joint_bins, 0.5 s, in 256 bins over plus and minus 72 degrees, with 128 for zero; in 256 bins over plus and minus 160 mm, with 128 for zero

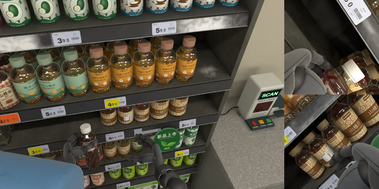R joints -36 27 13 134 -129 19 -117, 372 -268 62, 56 81 -18, 82 -58 -3, 79, tips 17 -1 124, 28 94 124, 6 95 125, -17 96 121. L joints 19 8 -62 114 -34 -59 150, 436 -108 81, 50 -86 -9, -82 -50 26, 44, tips 17 -15 124, 26 -76 124, 6 -76 125, -15 -76 121. Torso joints 616. Camera -125 -166 858, 68 -17 -71, -23 -97 2

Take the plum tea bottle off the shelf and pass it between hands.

134 120 108 130 119 128 121 210 128 128 128 128 128 128 128 128 128 128 128 128 120 137 134 131 114 169 128 78 128 128 128 128 128 128 128 128 128 128 128 128 128
